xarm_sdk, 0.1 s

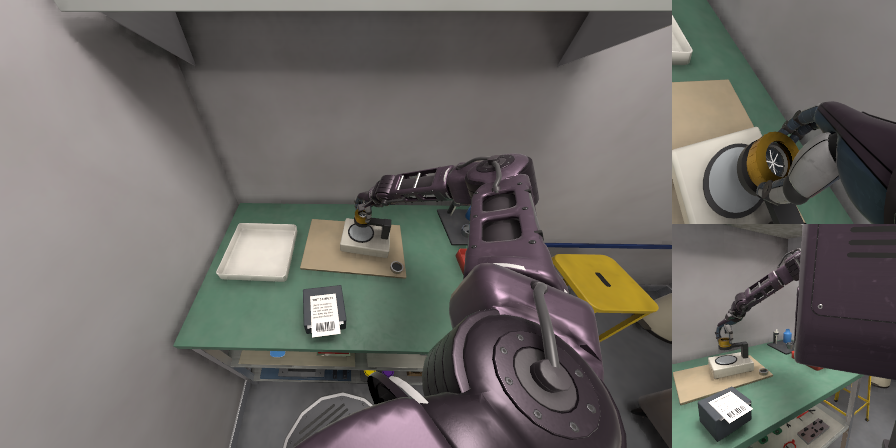R 538 -428 162, 0 0 -100, 98 -20 0, 51, tips 13 8 104, 21 71 105, 5 71 105, -8 35 47, -18 35 43. Base. Head -33 47. Camera 118 -47 713, 57 -37 -73, -54 -84 0
arm.set_servo_cartesian([538.2, -428.4, 161.9, 179.9, -0.1, 78.6])
arm.set_gripper_position(533)
arm.move_thumb(12.8, 7.9, 104.4)
arm.move_index(20.8, 70.9, 105.3)
arm.move_middle(5.2, 71.1, 105.1)
arm.move_ring(-8.0, 35.2, 47.5)
arm.move_little(-18.4, 35.4, 42.6)
base.move(0.0, 0.0, 0.0)
head.move(-32.6, 47.0)

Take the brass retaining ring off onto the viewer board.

arm.set_servo_cartesian([537.6, -428.6, 168.1, 179.9, -0.1, 78.5])
arm.set_gripper_position(379)
arm.move_thumb(14.7, 36.5, 98.4)
arm.move_index(19.1, 56.7, 104.0)
arm.move_middle(5.2, 55.9, 102.0)
arm.move_ring(-9.0, 36.2, 46.5)
arm.move_little(-18.2, 35.5, 42.4)
base.move(-0.1, 0.1, 0.0)
